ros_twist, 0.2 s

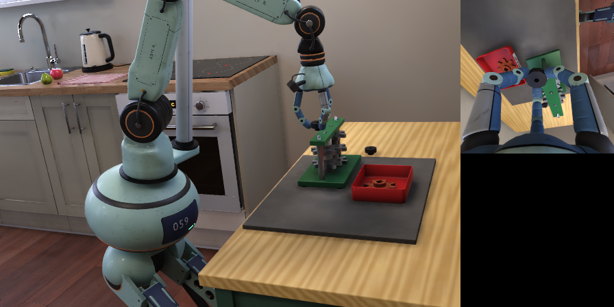R 387 184 204, 0 0 -100, -82 57 0, 30, tips 0 -24 146, 19 11 146, -20 11 146. Base. Camera 1054 -973 587, -61 73 -31, 79 60 -12

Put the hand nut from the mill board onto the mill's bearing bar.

twist: {linear: {x: -0.042, y: 0.075, z: 0.015}, angular: {x: 0.00, y: 0.01, z: 1.90}}
gripper: {position: 0.015}
thumb: {thumb_x: 0.000, thumb_y: 0.000, thumb_z: 0.000}
index: {index_x: 0.000, index_y: 0.000, index_z: 0.000}
middle: {middle_x: 0.000, middle_y: 0.000, middle_z: 0.000}
cmd_vel: {linear: {x: 0.000, y: 0.000}, angular: {z: 0.00}}
